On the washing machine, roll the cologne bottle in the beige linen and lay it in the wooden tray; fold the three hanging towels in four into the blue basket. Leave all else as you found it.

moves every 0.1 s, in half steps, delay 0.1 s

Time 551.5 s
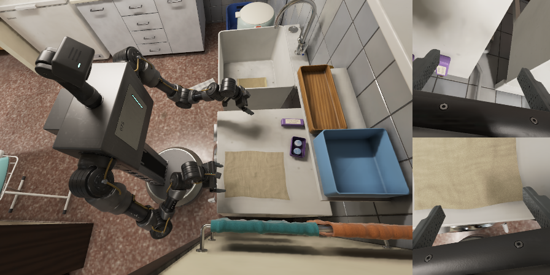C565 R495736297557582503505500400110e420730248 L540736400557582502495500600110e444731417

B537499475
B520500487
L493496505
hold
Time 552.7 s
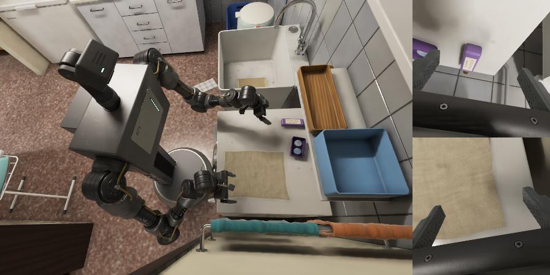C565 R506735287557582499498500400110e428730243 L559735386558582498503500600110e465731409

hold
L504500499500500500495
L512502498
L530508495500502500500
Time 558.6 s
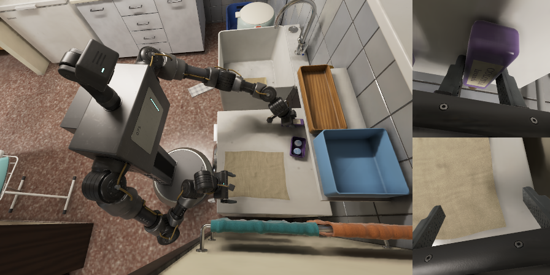C565 R506735287557582499498500400110e428730243 L597757380557582496508500600041e501697418

L496490501
L490480500500502500500
L481468497500506500500
L475458498500510500500
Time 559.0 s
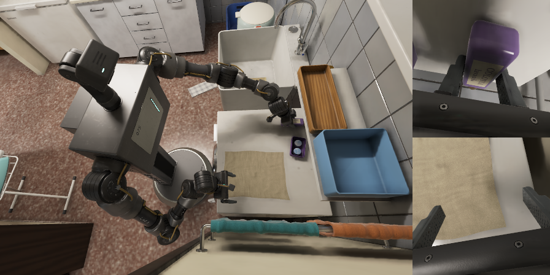C565 R507735287557582499498500400110e428730243 L596755380557582495508500600041e504692421

L469456497500510500500
L467462496500512500500e494496536
L464472490500514500500
L463480488500516500500
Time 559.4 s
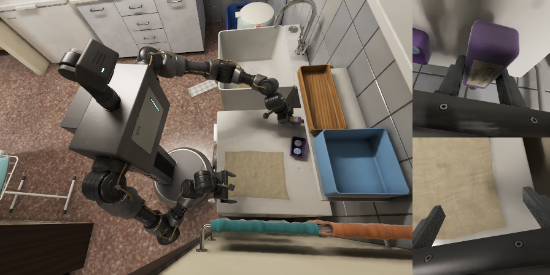C565 R506735287557582499498500400110e428730243 L590747380557582491516500599041e502692427

L458484481500520500500
L453488476500522500500
L446488467500528500500
L445490463500530500500
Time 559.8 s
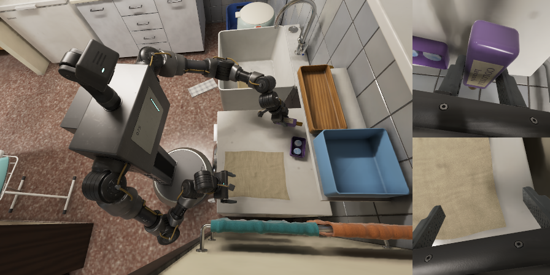C565 R506735287557582499498500400110e428730243 L582745376555582484529500596041e500693433

L442490459500532500500
L439492454500534502500
L441490451498534502500
L441492451498534500500
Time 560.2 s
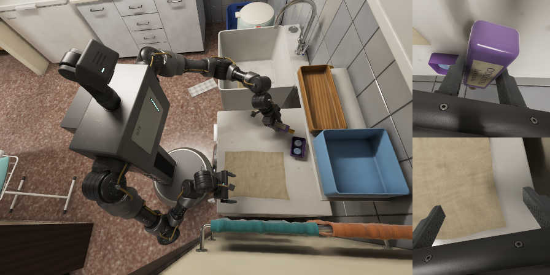C565 R506735287557582499498500400110e428730243 L571743368550582473549499587041e498695436

L442494449500534500500
L442496449500536500500e503492504
L447494450500534500500e508486501
L449496452500532500500
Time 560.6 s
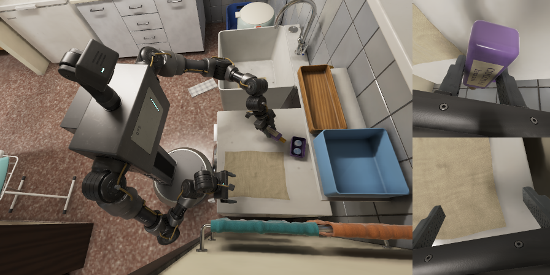C565 R506735287557582499498500400110e428730243 L560742358542582461567500574041e497696436

L453498451500532500500
L455500449500532500500
L454500445500532500500
L453502439500534500500
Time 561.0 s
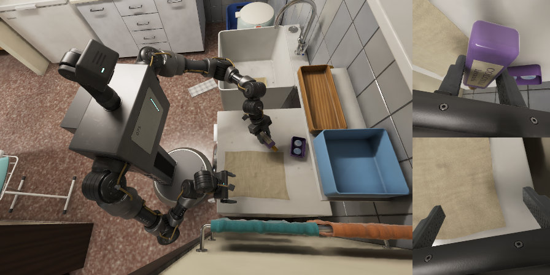C565 R506735287557582499498500400110e428730243 L551742348534582454581499558041e498695434

L452502435500536500500
L454504435500538500500
L454506435498536500500
L456508435498536502500
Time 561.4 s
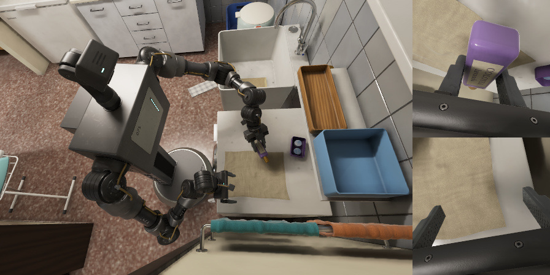C565 R506735287557582499498500400110e428730243 L542743336521582447593499536041e500696428

L459508436500534500500
L461506438500534500500
L462508442500530500500
L466508447500528500500
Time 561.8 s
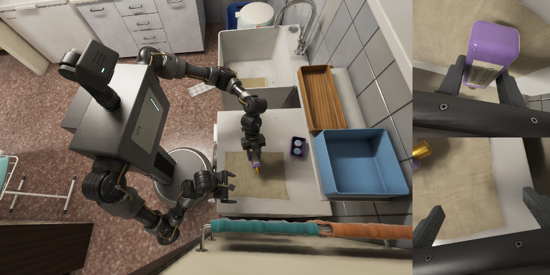C565 R506735287557582499498500400110e428730243 L534745324508582443599500514041e502696419

L472510454500524500500
L477510459500520500500
L480510469500514500500
L486510478500508500500
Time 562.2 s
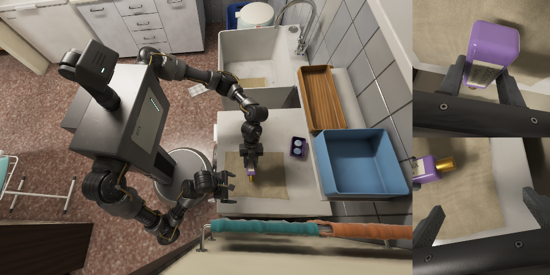C565 R506735287557582499498500400110e428730243 L528747315499582443600500499041e503695410

L492514487500504500500
L497518492
L497522494
L497524496
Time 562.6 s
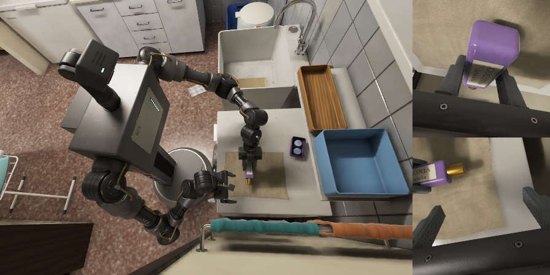C565 R506735287557582499498500400110e428730243 L527750312498582443600500496041e503696407

L497526496
L499524496
L500522498
L500514498
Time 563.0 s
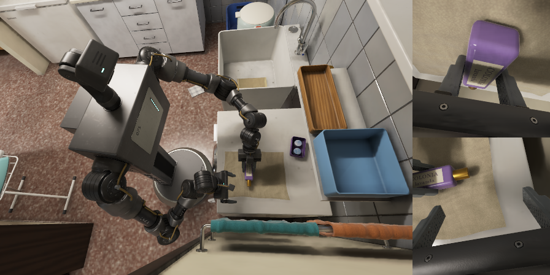C565 R506735287557582499498500400110e428730243 L527755311498582443600500496041e501698406

hold
hold
hold
R498502500500500500493
R496504501500500502485 L500500500500500500523
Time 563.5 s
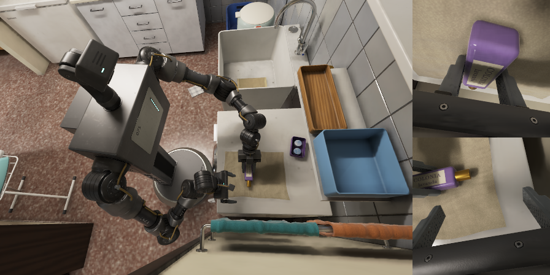C565 R506735287557582499498500400110e428730243 L527756311498582443600500496041e501699405

R494508499
R492510499501500504489
R490514500499500504500
R490516500499500506492 L498498502500500500504
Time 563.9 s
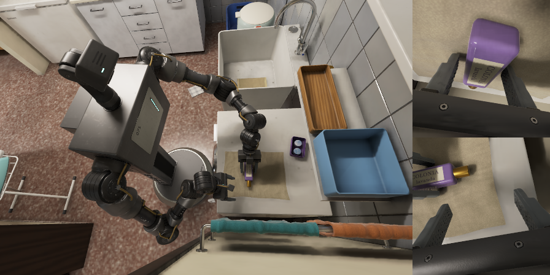C565 R505737287556583499498500400088e427730243 L527756311498582443600500496064e501699405

R488518500499500506500 L499494504
R488520500501500506493 L499486506500498500500
R486520500501500506500 L500474512498496500500
R486520498501500506492 L501464516498494500500
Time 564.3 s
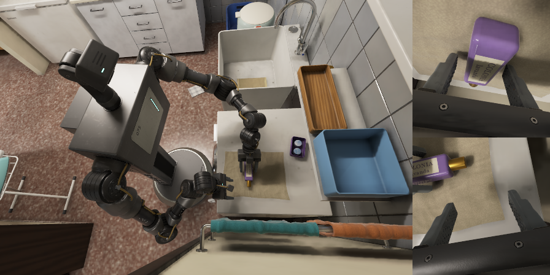C565 R503741287552585499498500400073e425731244 L526755312498582443600500497064e501699406

R486520500499500506500 L499456520498494500497
R488520500499500506493 L499454520498494500500
R490518500499500506500 L499456520498492500500
R490514500501500504492 L499458518
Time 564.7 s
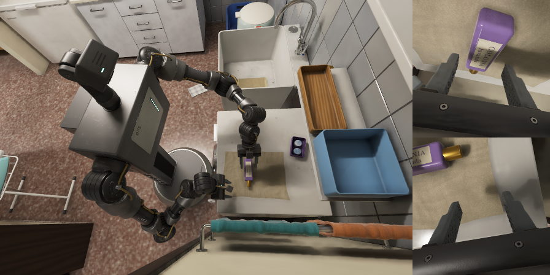C565 R501745287549587499498500400058e422732245 L526746316501581442600500501061e502697411

R492508499501500504500 L498466514500494500500
R496506499 L500478510
L499488504
R500502500
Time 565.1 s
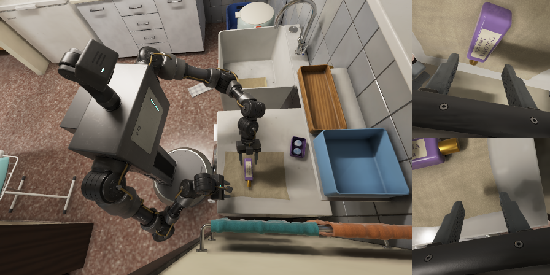C565 R499746287547588499498500400050e421733246 L526741318503581441600500505061e503695414

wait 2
L500500500
hold
L500502500
hold
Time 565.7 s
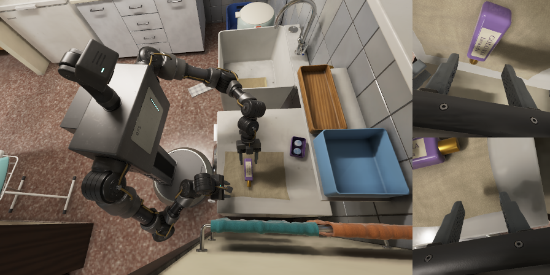C565 R499746287547588499498500400050e421733246 L526740318503581441600500504061e503695414

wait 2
L500500500
L501500496498498498500
L504502485495496493500
L505502473491492485500
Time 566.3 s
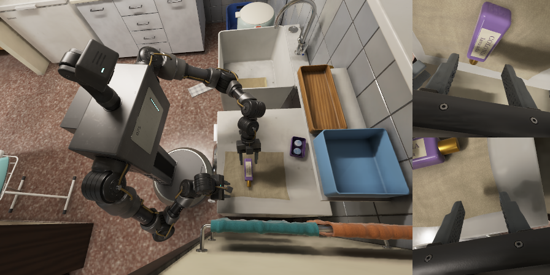C565 R499746287547588499498500400050e421733246 L526741318503581441600500505061e503695414

L507500460488486480500
L508496454486478476500
L510490452483470474500
L507484460481460475500e448566491
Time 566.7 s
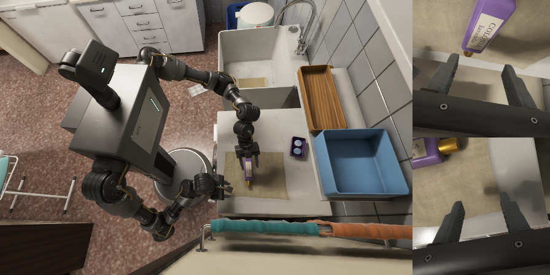C565 R499746287547588499498500400050e421733246 L528741311517575437598489514061e499701414

L504480477482452479500e435576491
L496482501485442486500e425580491
L486486525491438495500e421574491
L470498548495436507500e417570492
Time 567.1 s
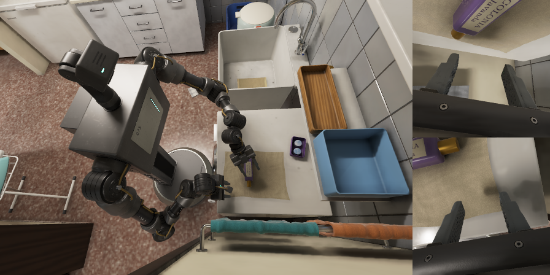C565 R499746287547588499498500400050e421733246 L529737306546564439587479544061e488714411

L455510567499436518500e416564494
L438522578503438528500e418556496
L427530580504446536500e426544496
L416534575507454539500e435536497
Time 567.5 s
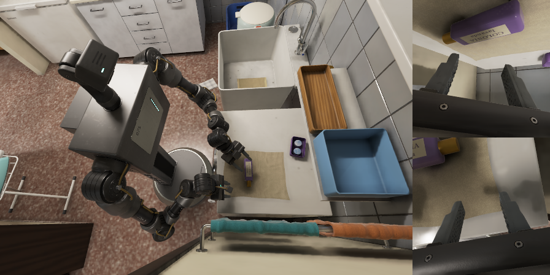C565 R499746287547588499498500400050e421733246 L521739317561569461564487576061e471727410

L416532565507462539500e445526497
L426528551506472535500e457520497
L441522537505480528500
L463512523503490518500
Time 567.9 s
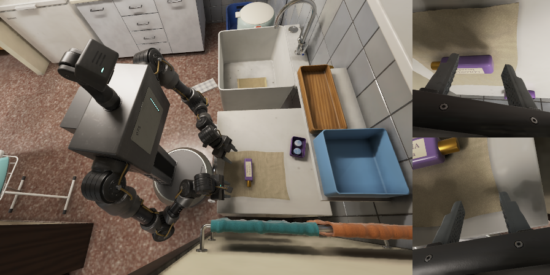C565 R499746287547588499498500400050e421733246 L506745330549585478544498590061e460733409

L483504509
L494502503500498502500
hold
hold
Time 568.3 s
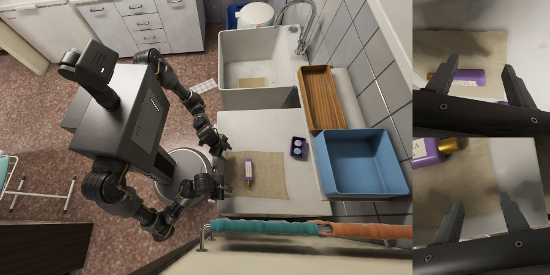C565 R499746287547588499498500400050e421733246 L501746333543588481540500592061e457734409

hold
R500508500 L502508500500500500495
R500518502 L506516497
R501530504 L508530497
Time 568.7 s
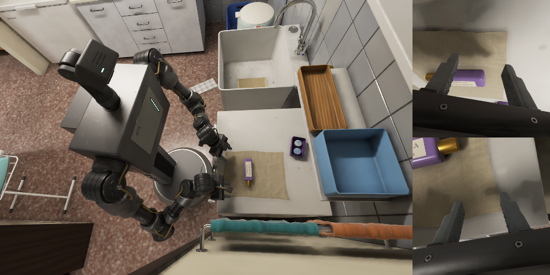C565 R499747287547588499498500400050e421733246 L501747333543588481539500592061e457734409

R503536504 L510536496
R502536502 L508538499500500500495
R500532502 L508532499
R500524502 L504524499
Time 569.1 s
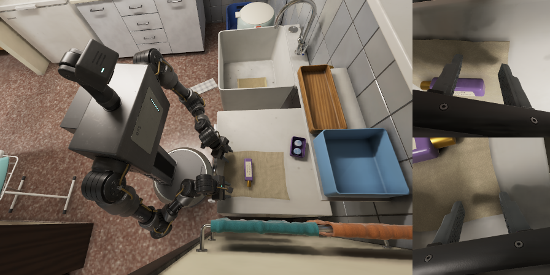C565 R500754287547588499498500400050e417735249 L503754332543588481539500592051e456735410

R500516500 L502516500
R500512500 L500510500
R500508500 L500508500
R500506500 L498506500
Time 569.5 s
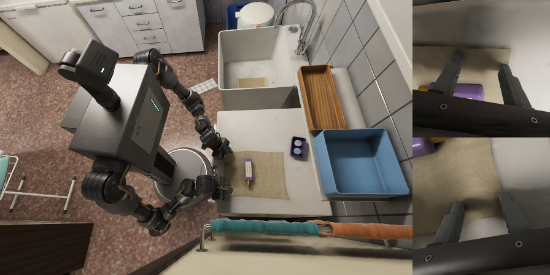C565 R500757287547588499498500400050e415736251 L503757332543588481539500592051e455735411

R500504500 L500504500
L500502500
L500502500500500500497
L500502500500500500496
